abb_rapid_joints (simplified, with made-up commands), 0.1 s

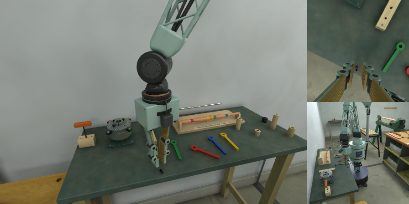R joints 29 32 118 0 31 42, 608 -315 915, 0 0 -100, -94 -33 0, 19. Torso joints 75. Base. Camera 699 93 1325, -17 -90 -40, -98 21 -4
MoveAbsJ [28.5,31.6,117.5,-0.2,30.9,42.2], v10, fine, tool0;
g_MoveTo 19.0;
Set_torso [75.5];
Set_base [0.0,0.0,0.0];

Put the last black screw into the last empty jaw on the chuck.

MoveAbsJ [28.5,32.3,117.8,-0.1,30.0,42.1], v40, fine, tool0;
Set_base [-0.1,0.0,0.0];
